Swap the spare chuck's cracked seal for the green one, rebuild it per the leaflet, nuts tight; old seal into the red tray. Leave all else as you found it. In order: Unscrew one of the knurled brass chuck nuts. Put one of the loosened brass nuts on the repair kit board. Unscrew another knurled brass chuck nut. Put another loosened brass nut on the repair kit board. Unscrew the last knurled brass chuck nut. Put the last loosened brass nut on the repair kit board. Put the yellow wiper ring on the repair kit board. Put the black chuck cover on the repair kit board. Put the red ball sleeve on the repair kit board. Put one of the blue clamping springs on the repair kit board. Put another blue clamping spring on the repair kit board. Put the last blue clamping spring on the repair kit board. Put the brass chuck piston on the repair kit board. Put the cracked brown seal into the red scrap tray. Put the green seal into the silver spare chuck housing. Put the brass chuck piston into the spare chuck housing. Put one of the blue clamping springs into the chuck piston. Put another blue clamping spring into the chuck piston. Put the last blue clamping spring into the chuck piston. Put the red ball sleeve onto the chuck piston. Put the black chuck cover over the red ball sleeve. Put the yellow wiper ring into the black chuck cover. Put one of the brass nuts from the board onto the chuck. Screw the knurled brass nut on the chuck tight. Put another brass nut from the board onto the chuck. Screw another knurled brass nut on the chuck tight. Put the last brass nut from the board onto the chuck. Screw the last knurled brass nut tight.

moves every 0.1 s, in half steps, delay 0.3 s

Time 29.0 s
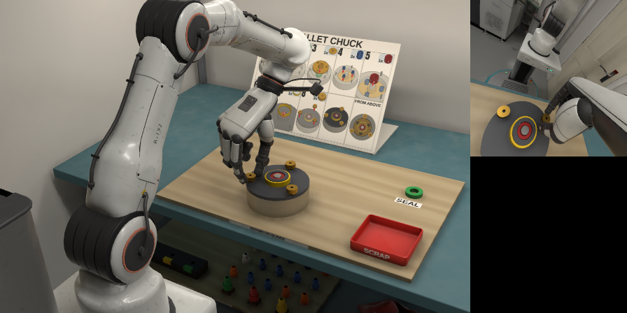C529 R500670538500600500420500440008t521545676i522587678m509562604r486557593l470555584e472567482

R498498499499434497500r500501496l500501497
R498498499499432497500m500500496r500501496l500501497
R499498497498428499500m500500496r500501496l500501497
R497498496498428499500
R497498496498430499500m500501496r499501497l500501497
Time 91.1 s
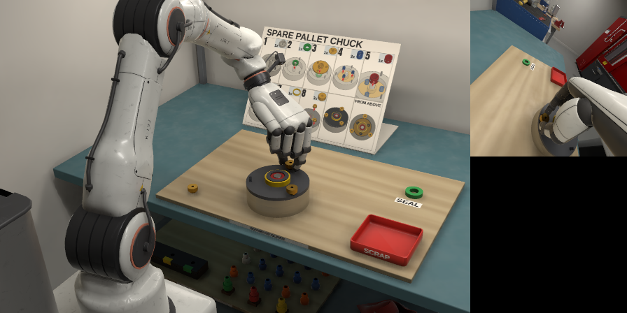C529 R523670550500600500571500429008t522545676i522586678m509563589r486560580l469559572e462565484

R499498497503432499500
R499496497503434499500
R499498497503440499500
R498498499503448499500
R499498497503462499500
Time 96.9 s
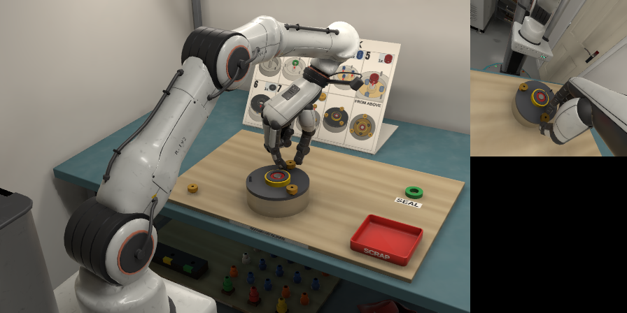C529 R523670552500600500408500461007t522545676i522587677m509561601r486557590l470556581e488583491

R499498497498434499500t500506499m500500496r499501496l500500497
R499498497498432499500m500500496r499501496l500501497
R499498497498432499500m500500496r499501496l500501497
R499498497496432498500
R499498497497430496500m500501497r500502498l500501498
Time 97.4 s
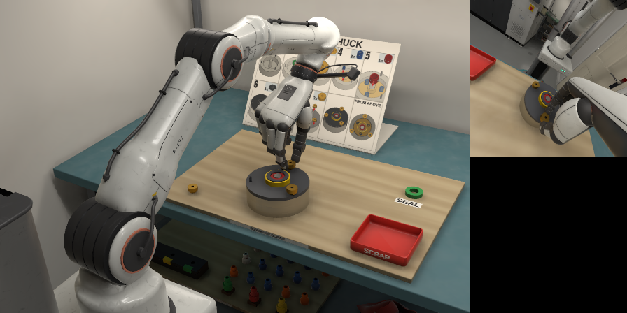C529 R523670551500600501435501424008t522545676i522587677m509562595r486558584l470558576e484585496

R499498497499432497500
R500498496498430499500
R499498497498430499500t501507498m500501499r499502499
R499498497499432497500
R500496496501432498500
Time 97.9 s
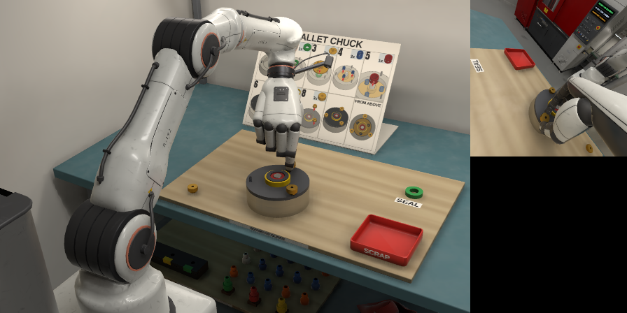C529 R523670551500600501495501400008t521546676i522587677m509563590r486559580l469560573e474578496

R500496496501432498500
R502496496501432498500
R501498498501432498500
R501498498501432498500
R500496496501432498500
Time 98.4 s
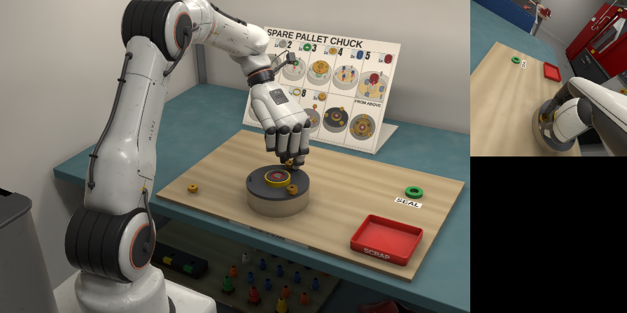C529 R523670551499600500557500418008t522545676i522587677m509564589r485561579l469560572e464566486

R500496496501434498500
R501498498501434498500
R501498498502434501500
R502496496502442501500
R501496498503454499500
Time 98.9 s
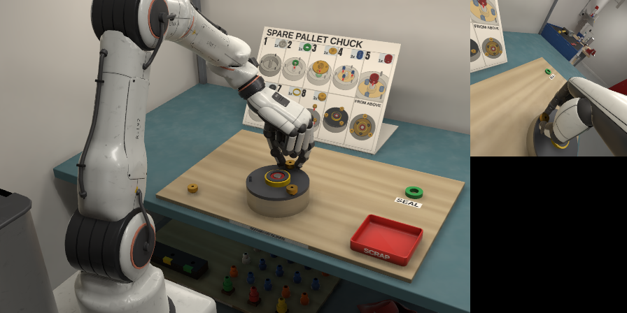C529 R524670550500600499595500470008t522545676i522587677m509564589r485561579l469560572e457557471

R501498498503464499500
R501498498503476499500
R501498498503488499500t499507498i501492498
hold
hold
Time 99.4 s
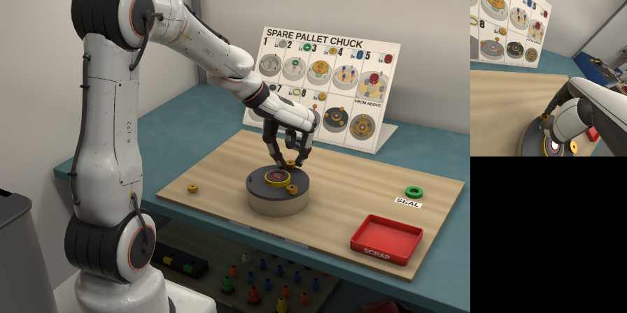C529 R524670550500600499598500520008t522546676i522587677m509564589r485561579l469560572e454552459

Rt500505499i501495499
Rt500501500i500499500
Rt500499500i500501500
Ri500501500
R499498497t500498500i500502500
Rt501498500i500503500
Rt500494500i499506500m500500503r500499502l500499502
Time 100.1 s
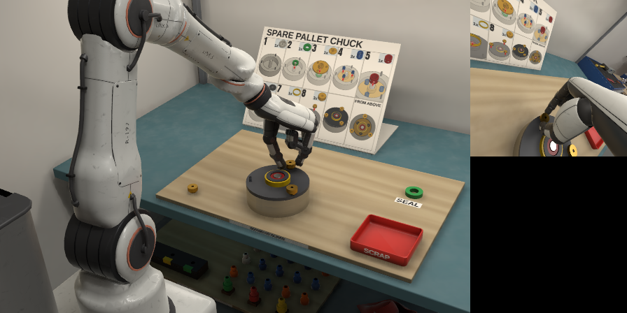C529 R524670550500600500597500525011t521544676i522588678m509564589r485561579l469560572e453552458

Rt500494500i499506500m500499507r500498506l501497504
Rm500496508r500498505l501497508
Ri500502500m499499509r500498509l501499504
R501496498500502500500r500500506l500500502
R501488498500512500500m500501506r500501505l501500502
R498480499500528500500m500500503r500500503
